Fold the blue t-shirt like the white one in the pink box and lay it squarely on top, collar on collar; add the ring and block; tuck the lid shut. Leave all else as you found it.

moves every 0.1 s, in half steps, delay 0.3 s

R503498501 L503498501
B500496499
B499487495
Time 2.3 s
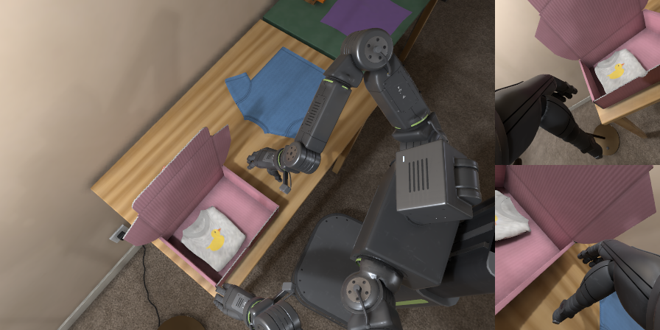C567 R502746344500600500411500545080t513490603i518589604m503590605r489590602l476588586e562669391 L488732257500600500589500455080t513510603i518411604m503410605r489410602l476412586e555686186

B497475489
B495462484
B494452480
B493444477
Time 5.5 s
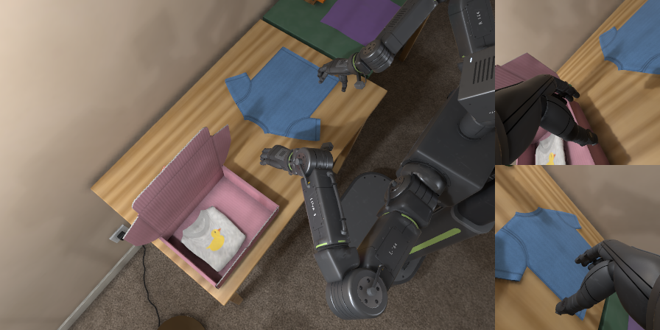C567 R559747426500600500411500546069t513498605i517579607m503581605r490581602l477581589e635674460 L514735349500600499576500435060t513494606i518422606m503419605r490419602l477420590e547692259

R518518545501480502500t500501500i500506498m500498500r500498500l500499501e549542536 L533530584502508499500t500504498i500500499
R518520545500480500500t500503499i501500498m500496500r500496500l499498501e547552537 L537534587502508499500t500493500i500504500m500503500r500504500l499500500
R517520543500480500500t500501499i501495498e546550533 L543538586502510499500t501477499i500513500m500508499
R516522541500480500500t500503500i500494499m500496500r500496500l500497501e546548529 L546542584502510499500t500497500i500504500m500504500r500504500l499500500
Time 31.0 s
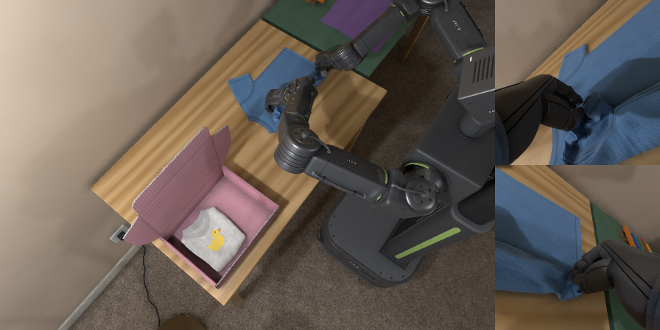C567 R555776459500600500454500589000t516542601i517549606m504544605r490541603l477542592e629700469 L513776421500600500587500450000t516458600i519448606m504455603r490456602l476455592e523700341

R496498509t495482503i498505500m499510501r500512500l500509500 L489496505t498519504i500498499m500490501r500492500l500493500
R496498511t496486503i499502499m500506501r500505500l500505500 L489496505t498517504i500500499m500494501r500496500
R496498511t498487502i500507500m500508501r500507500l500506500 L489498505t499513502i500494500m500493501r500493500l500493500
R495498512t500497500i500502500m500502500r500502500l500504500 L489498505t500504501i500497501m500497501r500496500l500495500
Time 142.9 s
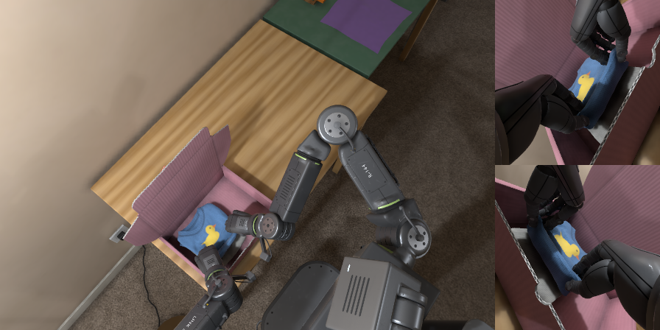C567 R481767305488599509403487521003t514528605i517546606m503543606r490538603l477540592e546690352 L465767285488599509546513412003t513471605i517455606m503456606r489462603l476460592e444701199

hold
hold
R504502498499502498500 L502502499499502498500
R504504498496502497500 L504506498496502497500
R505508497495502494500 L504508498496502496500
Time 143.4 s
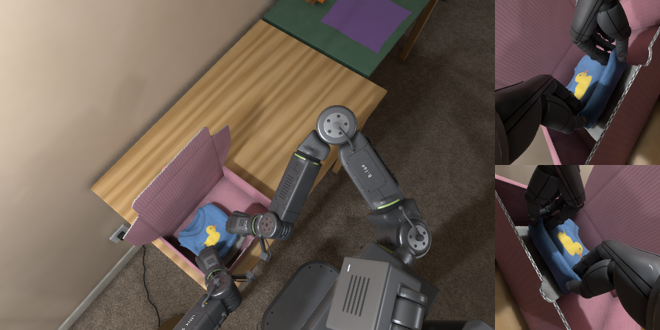C567 R481767305489599509403487521003t514528605i517546606m503543606r490538603l477540592e546691353 L465767285489599508546513412003t513471605i517455606m503456606r489462603l476460592e444701199

R508510498495502494500 L505510497495504494500
R508508498495502494500 L504508498495504494500
R508506498496502496500 L504508498496502496500
R506504499498502496500 L504504498498502496500
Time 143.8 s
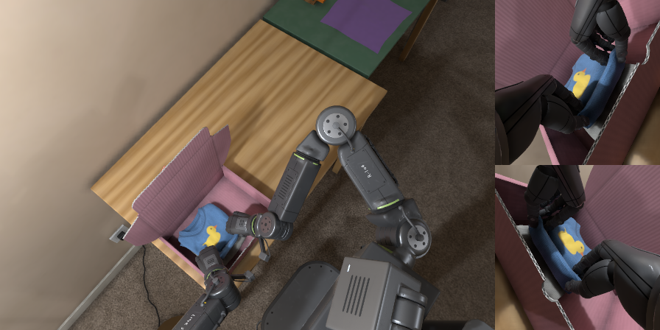C567 R481769305492599506403491523003t514528605i517546606m503543606r490538603l477540592e546691353 L466768285492599506545509411003t513471605i517455606m503456606r489462603l476460592e444701199

hold
hold
hold
Rm501494498r500501500
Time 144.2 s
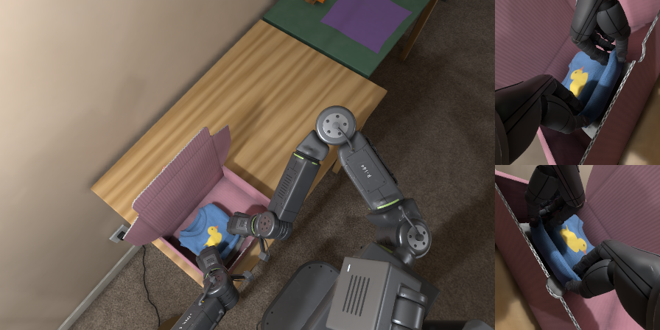C567 R482769305494600505403493524004t514528605i517546606m503543606r490538603l477540592e546692353 L466769285495600505543507410003t513471605i517455606m503456606r489462603l476460592e444701199

Rt500512496i500493497m500497498r500503500l500502500 Lt500488497i500507498m500502499r500497500l500498500
Rt499506498i500498499m500501499r500506499l500506501 Lt500494498i500501498m500498499r500494500l500494500
Rt499503499i500502499m500504499r500509500l500507500 Lt499498499i500498499m500496500r500491500l500491500
Rt499502499i500502499m500504499r500507500l500508500 Li500497499m501496500l500493500
Rm500503500r500505500l500505500 Li500499499r500495500l500495500
Rt499501500i500501499m500504500r500504500l500505500 L500500500t499500500i500498499m501496500r500496500l500496500
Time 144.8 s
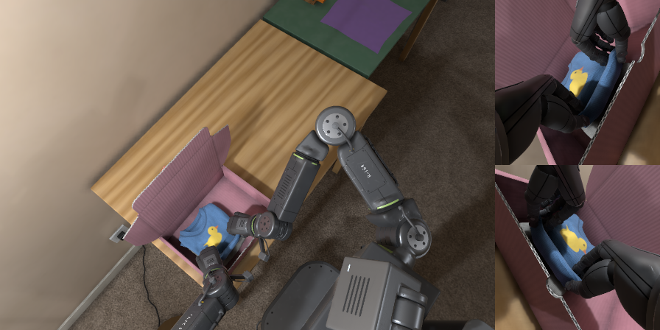C567 R482770305494600505403493524006t514529605i518548606m503546606r490543602l477545592e546692353 L466769285495600505543507410005t513471605i518452606m503454605r489456602l477455592e444701199

Rt499499500i500502499m501505500r500504500l500504500 Lt499501500i500498499m500495500r500496500l500496500
Li500498499
Rt499499499m500501500
Rt499497499i500503500m500501500r500503500l500503500 Lt500503499i500496500m500496500r500497500l500497500
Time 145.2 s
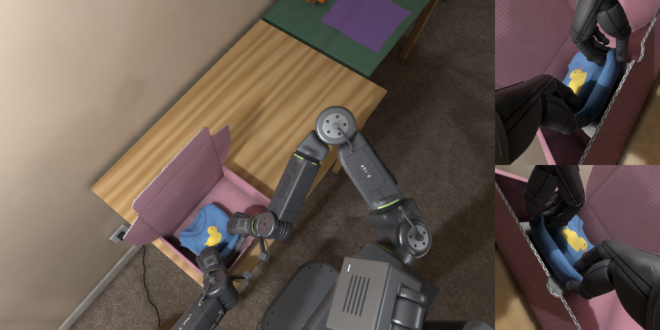C567 R482770305494600505403493524009t513529605i518550605m503550605r490549602l477551592e546692353 L466770285495600505543507410008t513471605i518450605m504450605r489451602l477449592e444701199

Rt500497500r500503500 Lt500504499m500496500
Rt500496500i499504500m500503500r500504500l500504500 Lt500505499i500496500m500495500r500497500l500497500
Rt500496500m500503500r500504500l500503500 Lt500504500m500495500r500496500l500496500
Ri500503501m500504500r500504500l500503500 Lt500505501i500497501m500493500r500495500l500495500
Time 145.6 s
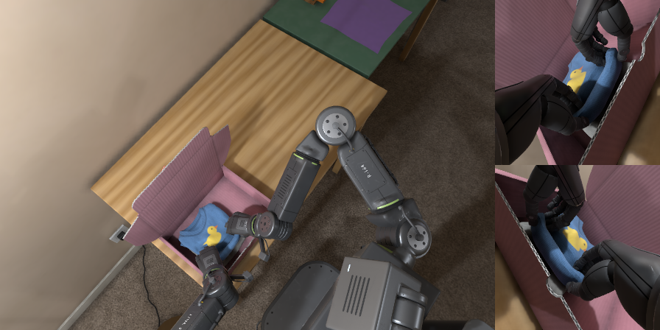C567 R482770305494600505403493524014t512526604i518553605m504553605r490553602l477555592e546692353 L466770285495600505543507410016t512474604i518446605m504445605r489447602l477445592e444701199

Rt500496500i501503501m500504500r500504500l500504500 Li500497501
Lm499496500r500497500
Ri500502500
hold
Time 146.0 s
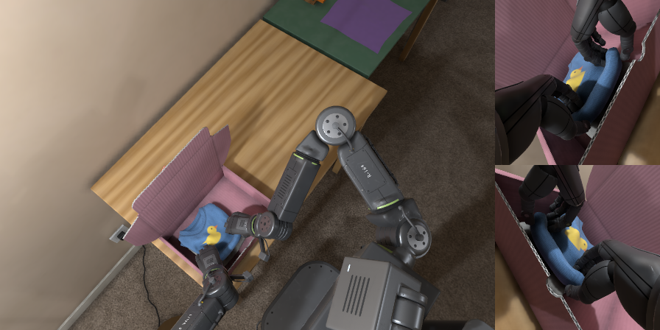C567 R482770305494600505403493524021t512522604i517557605m504556605r490557602l477558592e546692353 L466770285495600505543507410025t512479604i518442605m504440605r489443602l477441592e444701199

Lm500500501
Lm500501501
R500494500 L502494499m500502501
R500488500 L502488499
R500480500 L503480501m501502500
R502476499 L501476502
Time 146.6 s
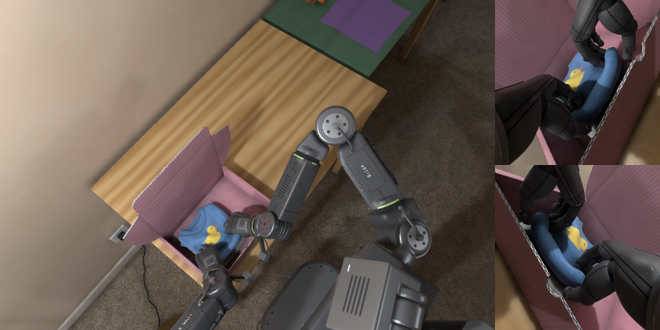C567 R482769305494600505403493524026t512520604i518559605m504559605r490559602l476561592e546692353 L466769285495600505543507410028t512481605i518441605m503439605r489440602l477440592e444701199

R503474501 L501474502
R503474501 L500472500
R501472502 L500472500e507478496
R500474500 L502474499
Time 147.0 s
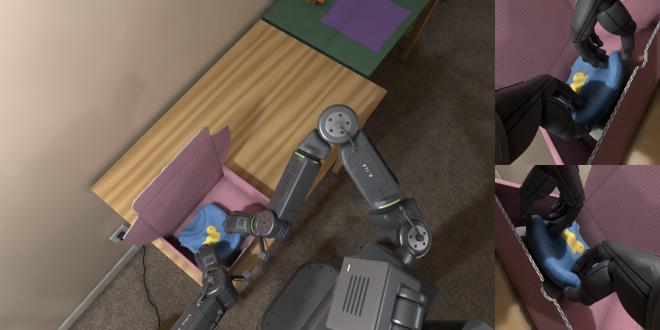C567 R482765305494600505403493524026t512520604i518559605m504559605r490559602l476561592e547689352 L466765285495600505543507410027t512481605i518441605m504441606r489440602l477440592e444699198

R500476500 L503476501
R502480499 L503480501
hold
L500494500
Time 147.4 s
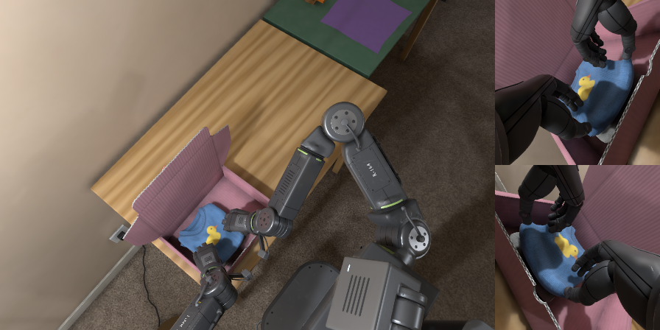C567 R482761305494600505403493524026t512520604i518559605m504559605r490559602l476561592e549686352 L466761285495600505543507410027t512481605i518441605m504441606r489440602l477440592e446696197

hold
hold
hold
R502504499 L502506499
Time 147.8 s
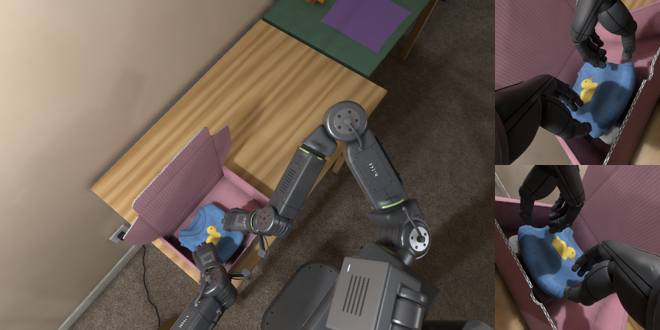C567 R482760305494600505403493524026t512520604i518559605m504559605r490559602l476561592e549685352 L466760285495600505543507410027t512481605i518441605m504441606r489440602l477440592e446695197

R500510500 L502512499
R500518500 L502518499
R501524502 L502522499
R503526501 L502526499
R502528499e488514499 L500526500
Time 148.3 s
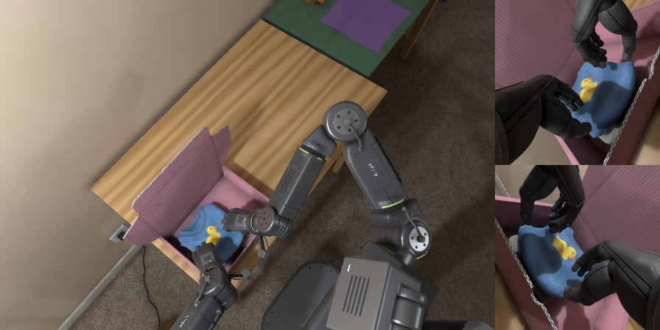C567 R482761305494600505403493524026t512520604i518559605m504559605r490559602l476561592e549687352 L465762285495600505543507410027t512481605i518441605m504441606r489440602l477440592e445696197

R500526500 L500526500
R500526500 L500526500
R500522500 L503522501
R502518499 L503518501
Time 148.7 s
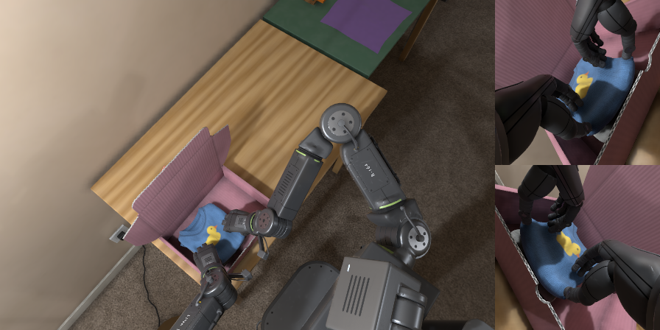C567 R482767305494600505403493524026t512520604i518559605m504559605r490559602l476561592e547689352 L465766285495600505543507410027t512481605i518441605m504441606r489440602l477440592e444699198

R502510499
L502504499
hold
Lm499500500
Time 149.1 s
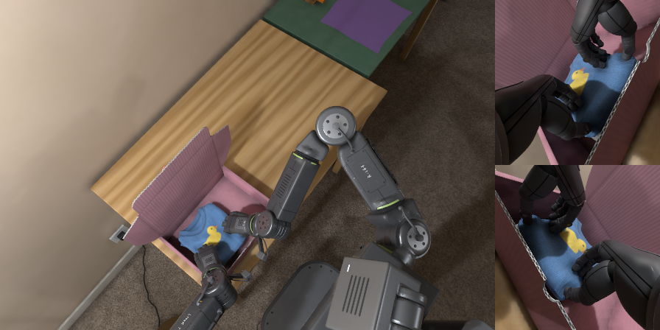C567 R481770305494600505403493524026t512520604i518559605m504559605r490559602l476561592e545692352 L465770285495600505543507410027t512481605i518441605m504441605r489440602l477440592e444702199

Rt501500500 Lt501499500
Rt501500501 Li500501500
hold
R503494501 L500492500
R503484501i500499500 L500480500
R502476499 L500466500t500500499e507474496
R502470499 L503456501
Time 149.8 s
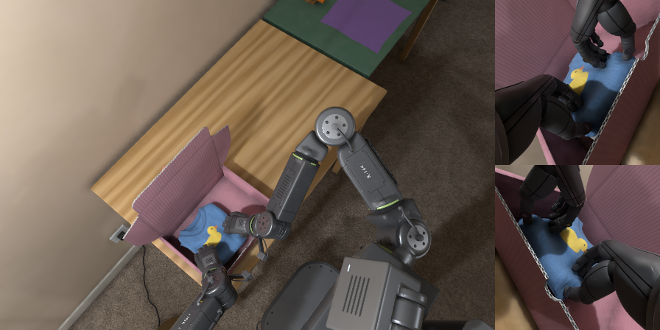C567 R481770305494600505403493524026t513520605i518559605m504559605r490559602l476561592e545692352 L465769285495600505543507410026t513480605i518442605m503441605r489440602l477440592e444702199

R502466499t500500499 L503450501
R503462501i500501500 L502446499i500499500
R503458501 L500442496505500502500t500500501
R504456503498498501500 L496438491511500504500
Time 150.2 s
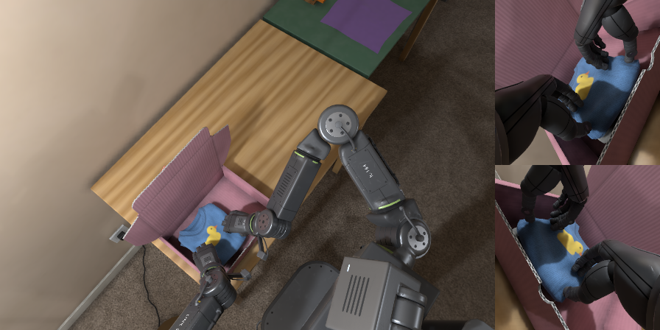C567 R481765305494600505403493524026t513520605i518558605m504559605r490559602l476561592e547688352 L465763285495600505543507410026t513480604i518442605m503441605r489440602l477440592e445697197

R509454504498496505500 L492436484516500505500
R513452509499494507500 L487434478519500506500
R519454515498492510500 L484436472519500506500e522508428
R521456521498492510500 L481436471519500506500e526510427
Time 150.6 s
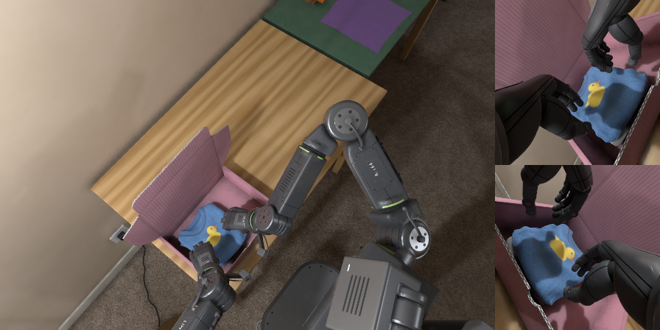C567 R482756306492600504403492523026t513520604i518559605m504559605r490559602l476561592e551684352 L464750283492599512543514411026t513480605i518441605m503441605r489440602l477440592e447694191

R525466523499490512500 L479436472517500507500
R524474526501490511500 L479438470514500506500
R526482530501490511500 L478442469513500507500
R527486531500490509500e562508521 L477446467513500507500
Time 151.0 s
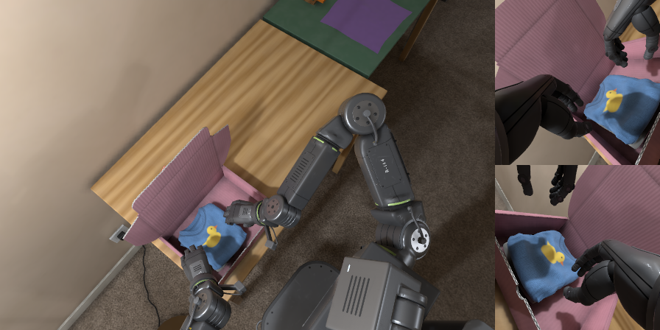C567 R486749309486599503403486517026t513520604i518559605m504559605r490559602l476561592e562682356 L460739279489597523542526413026t513480605i518441605m503441605r489440602l477440592e452696177

R529490532500490509500 L479450466512500505500
R529492532502492508500 L480454465512500505500
R527494531502492508500 L481460467512500505500
R526496530502492508500 L482464469510500506500
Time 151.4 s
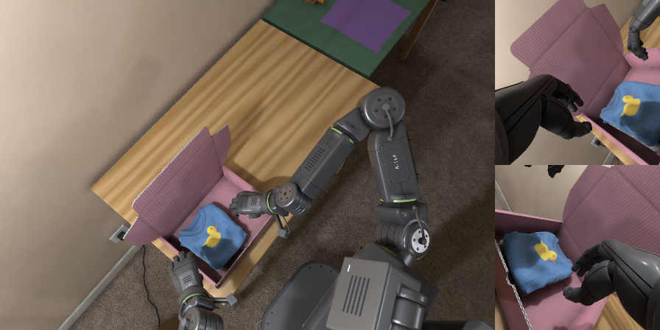C567 R489747314480598502403480512026t513520604i518559605m504559605r490559602l476561592e573684360 L456730274485594530541533415026t513480605i518441605m503441605r489440602l477440592e457701167

R525496528501494506500 L482468473509500504500
R524498526500496504500 L483472475506500504500
R516498519500496504500 L489480483504500503500
L496490491
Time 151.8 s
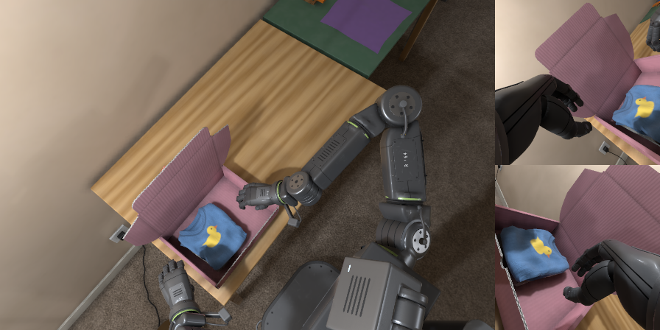C567 R494746320475597502403475506026t513520604i518559605m504559605r490559602l476561592e584688363 L451723268482591537540541418026t513480605i518441605m503441605r489440602l477440592e461707159

R504500503
hold
hold
hold
